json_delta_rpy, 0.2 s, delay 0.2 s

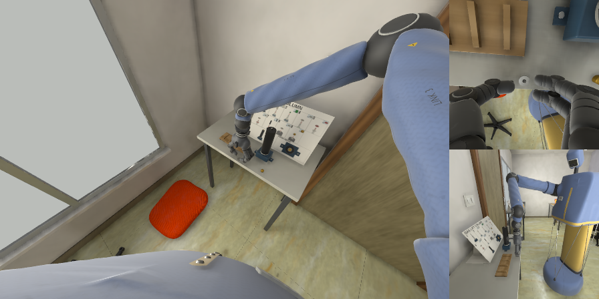R 706 110 22, 0 0 -100, -39 -92 1, 32, tips 0 -28 159, 15 27 160, -15 27 160. Base. Camera 133 21 723, 64 20 -74, 30 -95 0

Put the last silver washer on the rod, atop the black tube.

{"arm": {"position": {"x": 0.6, "y": -0.1, "z": -4.9}}}
